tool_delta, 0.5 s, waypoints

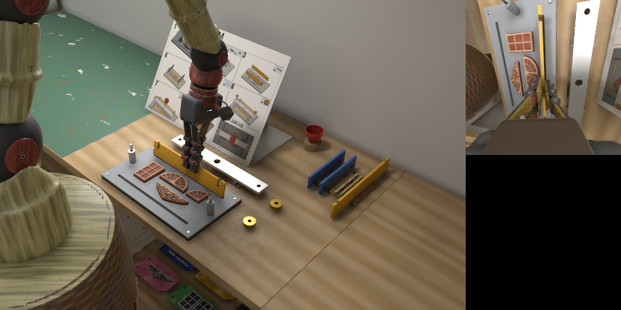R -89 774 995, -15 98 -16, 66 22 72, 5. Base. Camera 834, 1 60 80, 100 -1 0

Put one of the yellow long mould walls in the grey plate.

R500502503500500500495 B501500500
